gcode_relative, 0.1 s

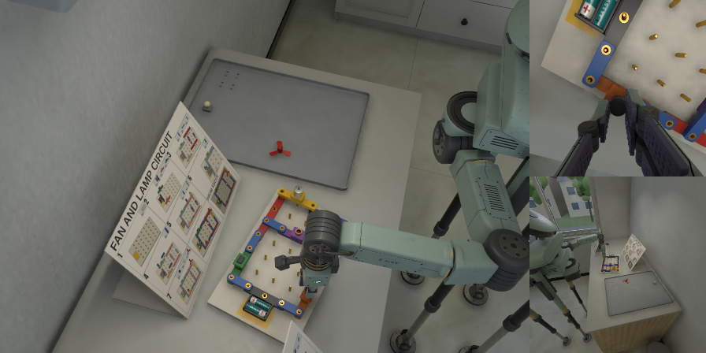R 493 420 88, 0 0 -100, 31 -95 0, 17. Base. Camera 485 939 1227, 14 -56 -82, -96 -28 3

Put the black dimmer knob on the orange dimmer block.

G91 G1 X0.0 Y0.2 Z-3.1 A0.0 B0.0 C0.0 S12.5
